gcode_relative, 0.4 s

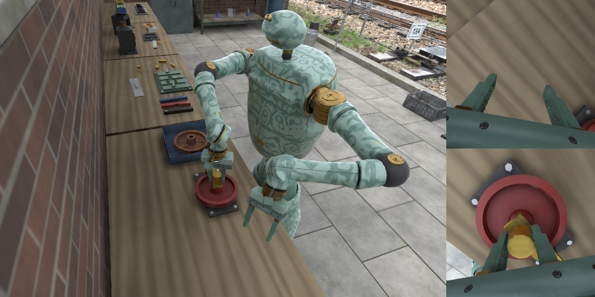R 462 130 101, 0 1 -100, 76 -65 0, 35. L 483 406 132, 41 16 -90, 36 -93 0, 72. Base. Camera 855 754 842, -43 -65 -63, -85 53 4

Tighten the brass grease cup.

T1 G91 G1 X-0.1 Y-0.2 Z-0.5 A-0.2 B-0.3 C-47.5 S0.0
